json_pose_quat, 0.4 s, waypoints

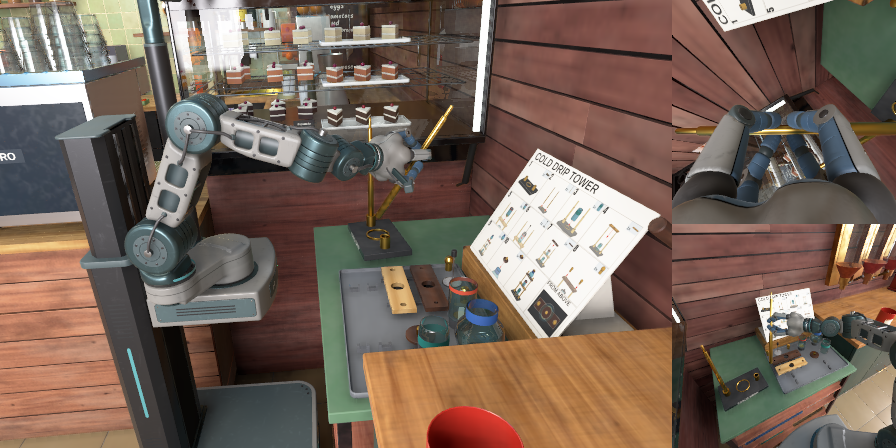R 535 26 317, 73 65 -22, -69 68 -26, 18, tips 0 -18 157, 19 0 157, 0 19 157, -19 0 157. Camera 300 -1021 625, 3 91 -41, 100 -6 -4
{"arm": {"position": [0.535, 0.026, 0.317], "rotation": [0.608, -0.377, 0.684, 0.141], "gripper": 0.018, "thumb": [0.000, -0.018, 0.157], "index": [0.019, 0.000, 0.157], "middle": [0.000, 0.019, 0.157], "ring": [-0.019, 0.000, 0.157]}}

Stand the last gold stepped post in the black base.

{"arm": {"position": [0.500, 0.109, 0.310], "rotation": [0.668, -0.517, 0.511, 0.158], "gripper": 0.003, "thumb": [0.000, -0.008, 0.152], "index": [0.004, 0.000, 0.149], "middle": [-0.001, 0.002, 0.148], "ring": [-0.003, 0.000, 0.149]}}
